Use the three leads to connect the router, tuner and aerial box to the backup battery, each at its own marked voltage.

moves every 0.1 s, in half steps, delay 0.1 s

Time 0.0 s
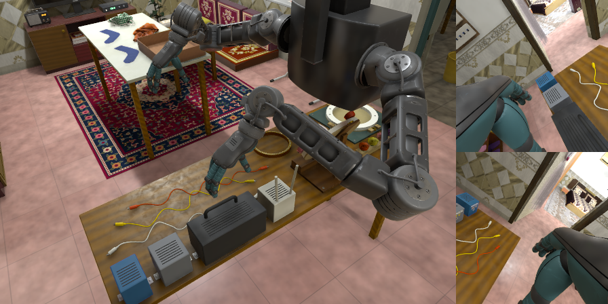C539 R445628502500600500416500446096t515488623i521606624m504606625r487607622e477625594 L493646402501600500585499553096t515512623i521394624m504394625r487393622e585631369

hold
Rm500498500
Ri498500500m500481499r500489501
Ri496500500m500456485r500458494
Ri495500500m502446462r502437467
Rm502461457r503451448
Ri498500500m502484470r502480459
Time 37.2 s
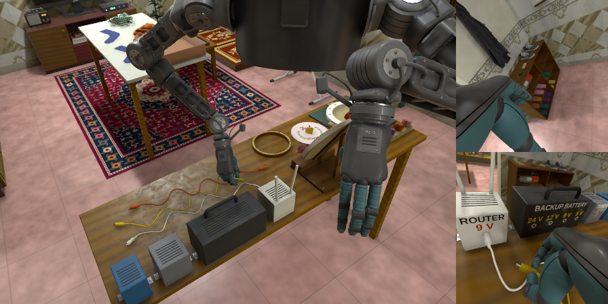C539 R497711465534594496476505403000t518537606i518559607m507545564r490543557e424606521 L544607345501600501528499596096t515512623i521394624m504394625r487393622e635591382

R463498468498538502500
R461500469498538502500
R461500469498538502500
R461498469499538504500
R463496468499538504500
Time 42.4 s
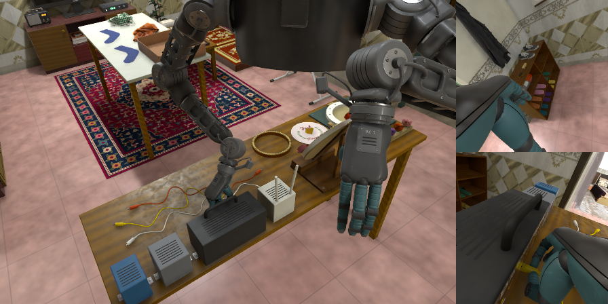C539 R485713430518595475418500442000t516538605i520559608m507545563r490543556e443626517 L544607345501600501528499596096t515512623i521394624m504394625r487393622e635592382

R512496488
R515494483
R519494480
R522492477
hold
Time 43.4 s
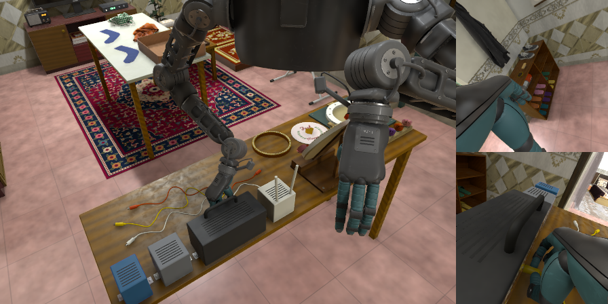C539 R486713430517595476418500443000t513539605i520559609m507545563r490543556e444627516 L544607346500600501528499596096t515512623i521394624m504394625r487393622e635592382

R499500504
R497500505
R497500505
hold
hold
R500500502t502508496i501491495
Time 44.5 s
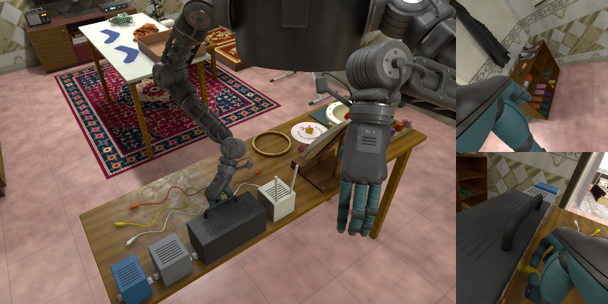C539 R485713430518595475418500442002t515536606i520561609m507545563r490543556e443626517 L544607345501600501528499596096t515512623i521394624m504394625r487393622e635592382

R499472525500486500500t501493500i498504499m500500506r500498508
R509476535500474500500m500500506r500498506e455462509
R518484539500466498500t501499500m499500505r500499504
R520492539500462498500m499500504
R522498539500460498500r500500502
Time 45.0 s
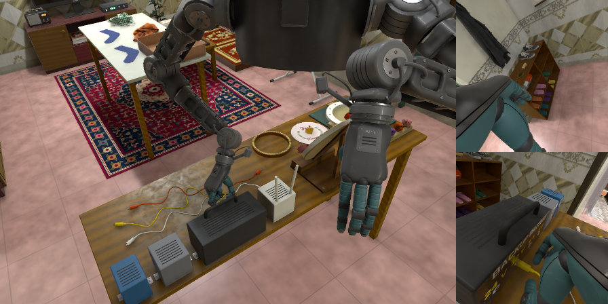C539 R487707437523595479430500428015t517526606i518569608m506544572r490540565e433617519 L544607345501600501528499596096t515512623i521394624m504394625r487393622e635591382

R522498539500458498500
R522498539500460498500
R522498539502460498500
R524500538502460498500
R524500538500460498500
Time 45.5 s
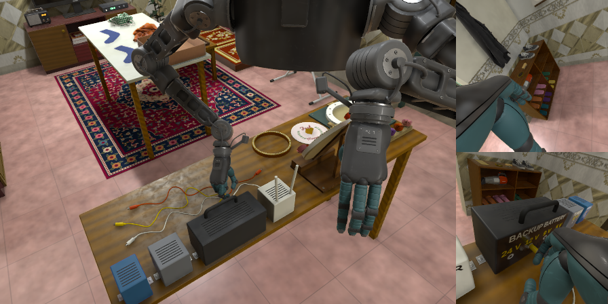C539 R493707448530595488460501408015t517526606i518568608m506544574r490540566e426610519 L544607345501600501528499596096t515512623i521394624m504394625r487393622e635591382

R522500539500460498500
R522500541500460498500
R521500537500460498500
R524500538502460498500e480486481
R523500536502458498500
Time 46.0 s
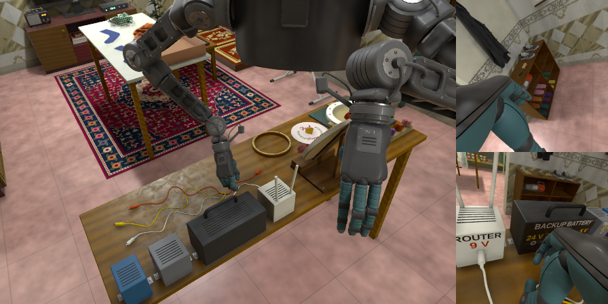C539 R499707457533594498491501400015t517526606i518568608m506544574r490540566e422606518 L544607345501600501528499596096t515512623i521394624m504394625r487393622e635591382

R523500536500458498500
R524502538500460498500
R524504540500460498500
R524508538502460498500
R523512536500460498500
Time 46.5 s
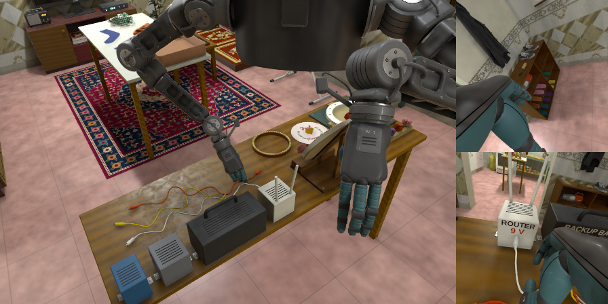C539 R505707467533594510527501404015t517526606i518568608m506544574r490540566e418604514 L544607345501600501528499596096t515512623i521394624m504394625r487393622e635591382

R523516536500460498500
R524522538502460498500
R523524536502460498500
R523526536500462498500
R521524535500466500500
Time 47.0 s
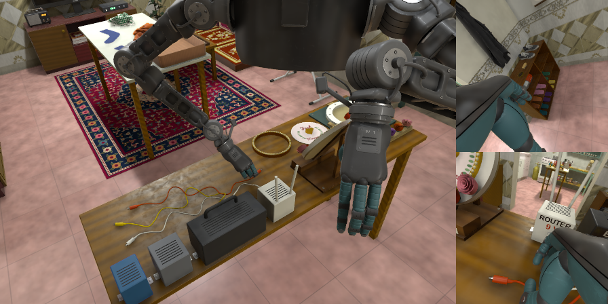C539 R511712477529593521558500419015t517526606i518568608m506544574r490540566e417607505 L544607345501600501528499596096t515512623i521394624m504394625r487393622e635591382

R518520529502472500500
R509512515502482500500
hold
hold
hold
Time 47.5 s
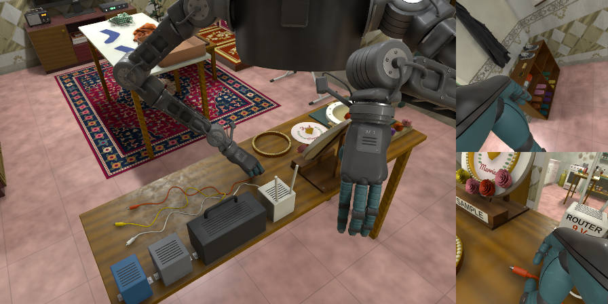C539 R514716483524593527574500433015t517526606i518568608m506544574r490540566e417611496 L544607345501600501528499596096t515512623i521394624m504394625r487393622e635591382

R511506502500504500500
R520516506500506500500
R520524510
R514526508500504500500
R504524501
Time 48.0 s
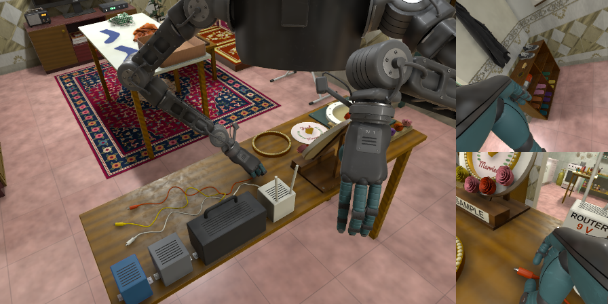C539 R517719484525593526572500431015t517526606i518568608m506544574r490540566e421614499 L544607345501600501528499596096t515512623i521394624m504394625r487393622e635591382

R502520502
R500514498
hold
hold
Rt500504501i500495501
Ri500495500
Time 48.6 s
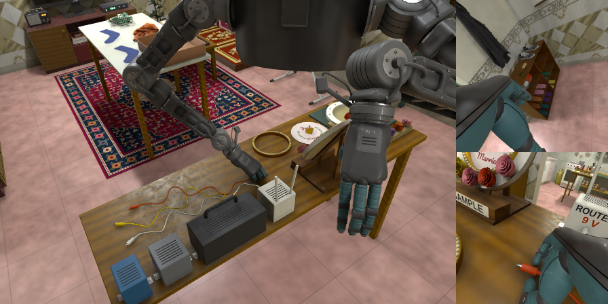C539 R518723484525593526571500430015t517526606i518568607m506544574r490540566e423616500 L544607345501600501528499596096t515512623i521394624m504394625r487393622e635591382

Rt500504500i500495500
Ri500495500
R500502500t500502500i501495500
Rt500502500i501495500
Rt500503500i501495500
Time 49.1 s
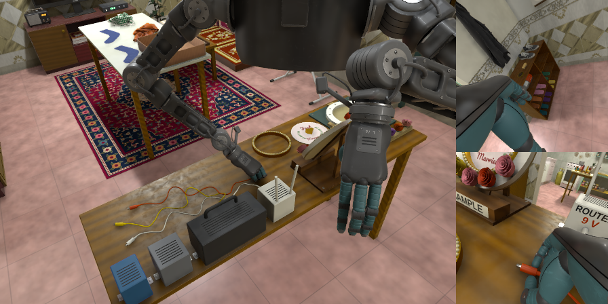C539 R518722484525593526571500430007t518531606i518561608m506544574r490540566e423616500 L544607345501600501528499596096t515512623i521394624m504394625r487393622e635591382

Rt500503500i500495500
Rt500503500i500495500
Rt500501499i500498499
Rt501505497i501495496m500500498r500501498
Rt501510495i502491494m500500497r500500497
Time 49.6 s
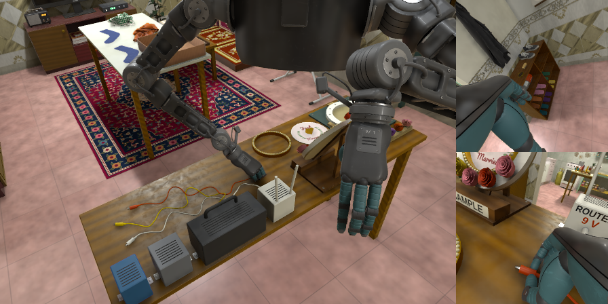C539 R518722484525593526571500430002t518533606i519556608m506544574r490540566e423616500 L544607345501600501528499596096t515512623i521394624m504394625r487393622e635591382

Rt501508496i502492495m500500497r500500497
Rt500504498i500496498m500500497r500500497
Rt500502499i500497499m500500497r500500497
Rm501500497r500500497
Rm501500497r500500497
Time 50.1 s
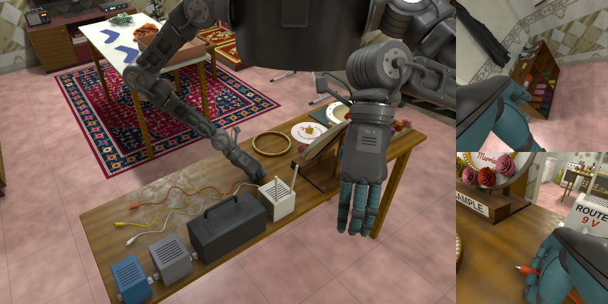C539 R518723484525593526571500430000t518535605i519556607m506544569r490540561e423616500 L544607345501600501528499596096t515512623i521394624m504394625r487393622e635591382

R500498500i500496498m500500497r500501497
R500486500m500500497
R500474498500502500500m500500497r500501498
R492466491500514500500m500501498r500501498
R485466487500526500500e491472549
